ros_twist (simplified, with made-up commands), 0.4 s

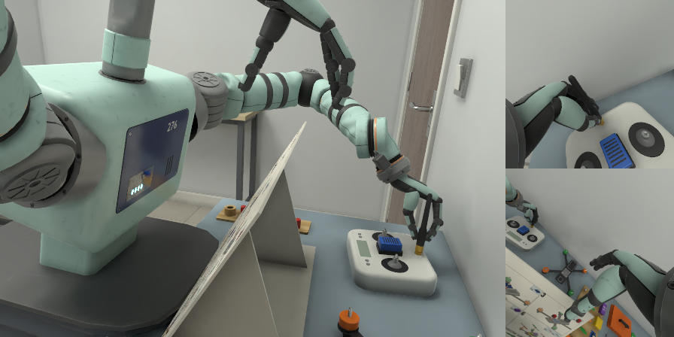R 357 -112 357, -8 0 -100, 100 0 -8, 81, tips 13 -10 103, 18 89 104, 3 90 105. L 567 184 76, 6 -36 -93, -98 -18 1, 7, tips 12 -29 104, 20 -49 105, 6 -49 106. Base. Camera 428 -504 402, -25 91 -32, 96 28 4

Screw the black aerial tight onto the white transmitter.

right_twist: {linear: {x: 0.000, y: -0.001, z: 0.000}, angular: {x: 0.00, y: 0.00, z: 0.00}}
right_gripper: {position: 0.081}
right_thumb: {thumb_x: 0.000, thumb_y: 0.000, thumb_z: 0.000}
right_index: {index_x: 0.000, index_y: 0.000, index_z: 0.000}
right_middle: {middle_x: 0.000, middle_y: 0.000, middle_z: 0.000}
left_twist: {linear: {x: 0.007, y: 0.000, z: 0.000}, angular: {x: 0.00, y: 0.02, z: -1.53}}
left_gripper: {position: 0.000}
left_thumb: {thumb_x: 0.000, thumb_y: 0.000, thumb_z: 0.000}
left_index: {index_x: 0.000, index_y: 0.000, index_z: 0.000}
left_middle: {middle_x: 0.000, middle_y: 0.000, middle_z: 0.000}
cmd_vel: {linear: {x: 0.000, y: 0.000}, angular: {z: 0.000}}
